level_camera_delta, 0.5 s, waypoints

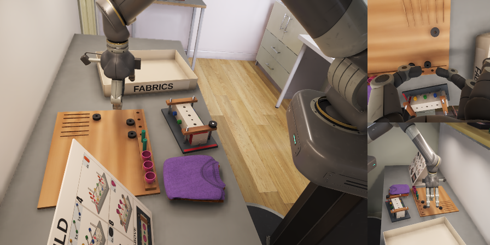R -145 482 679, 0 100 1, -8 -1 100, 30, tips 0 -28 158, 30 124 157, 0 26 161, -30 125 157. Camera 588, 9 62 78, 99 -14 0

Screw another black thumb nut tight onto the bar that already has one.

R426535510501430501501t500500500i500500500m500500500r500499501
